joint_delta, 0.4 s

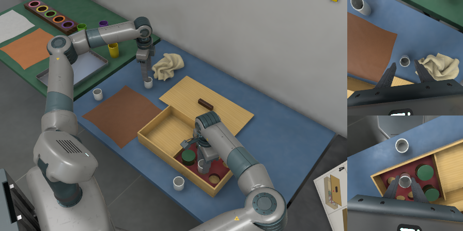R joints 106 12 -97 102 -76 83 -82, 524 42 61, 0 0 -100, 16 99 0, 41. L joints 125 72 -120 88 100 -94 -25, 548 590 85, 0 0 -100, 63 78 0, 64. Torso joints 524. Base. Camera 118 -486 1153, 30 56 -77, 88 -48 -1

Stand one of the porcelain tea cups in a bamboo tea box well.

R490500493504488492504492 B500500500
